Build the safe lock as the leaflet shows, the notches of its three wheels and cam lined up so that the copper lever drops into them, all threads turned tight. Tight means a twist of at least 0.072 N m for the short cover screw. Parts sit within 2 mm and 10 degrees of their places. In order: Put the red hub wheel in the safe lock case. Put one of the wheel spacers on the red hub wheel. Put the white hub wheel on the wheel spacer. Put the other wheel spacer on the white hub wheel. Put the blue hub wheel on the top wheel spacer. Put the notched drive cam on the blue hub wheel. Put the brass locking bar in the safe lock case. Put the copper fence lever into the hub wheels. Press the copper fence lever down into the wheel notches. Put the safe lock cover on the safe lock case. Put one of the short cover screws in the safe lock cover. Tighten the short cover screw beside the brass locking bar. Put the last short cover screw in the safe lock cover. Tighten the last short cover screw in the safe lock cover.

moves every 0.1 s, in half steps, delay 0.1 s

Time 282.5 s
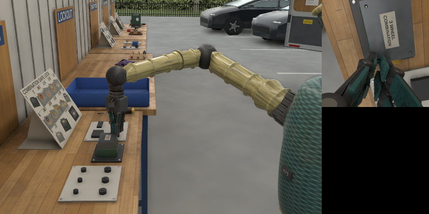C520 R455644583498600499413498549009e556579650

hold
hold
R502542496503502495500
hold
hold
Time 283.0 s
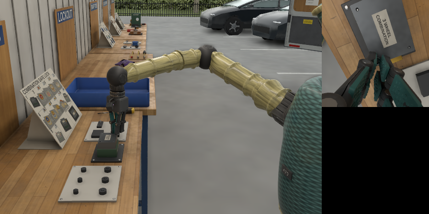C520 R456644582497600499420499560008e556579650

R499504498502500496509
R500502497503500495500
R502498496
R505492496
hold
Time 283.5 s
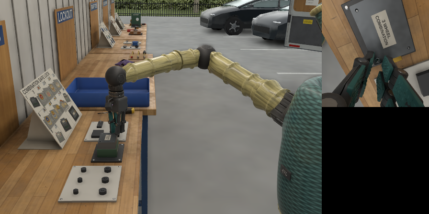C520 R456644582499600500420500560017e555578649

hold
hold
hold
hold
R495476507501498504500
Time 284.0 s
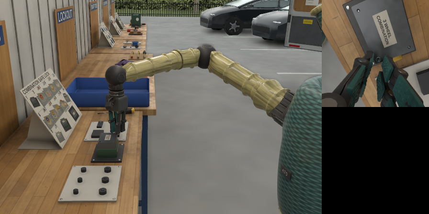C520 R456643582500600500420500560018e555578649

R491456521502498509504
R480460548508494519500
R468474574516490531505
R463488586517488536500
R463494589517488536503
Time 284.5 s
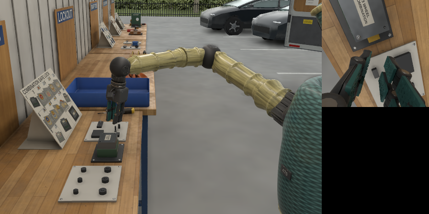C520 R450634595482598507419481555026e561578653

R461496593518488534500
R459496597516488528500
R457500601513488515500
R457504601508490504500
R457506601504490489500
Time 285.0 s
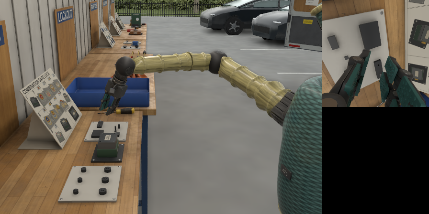C520 R439634622460590516420457542029e572587661

R462508600500490479500
R463514596497490474500
R465526589494490468500
R475548563490492467500
R486566536487494466500
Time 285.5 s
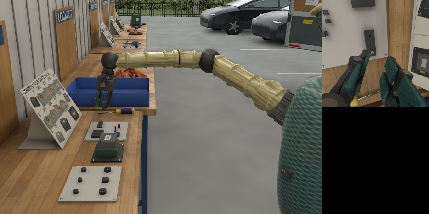C520 R428639648480598509409478535029e562584655

R496564514490496472500
R500548500492498481500e457506471
R503526495495498491500
R502508493499498496500
hold
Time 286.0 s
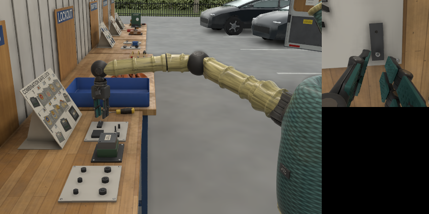C520 R427653652499600500405500532029e548585646

hold
hold
hold
hold
hold
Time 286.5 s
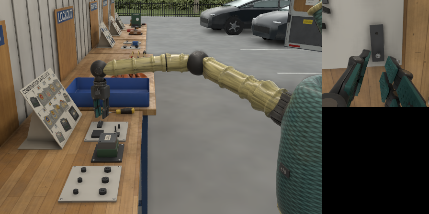C520 R427652651500600500405500532029e548584646

hold
R503502500
hold
hold
hold
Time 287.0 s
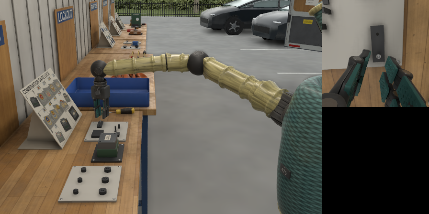C520 R427652651500600500405500532029e548585646

R500512500500502500493
R498522501500502500489
R498524501
R498518501
R498510501
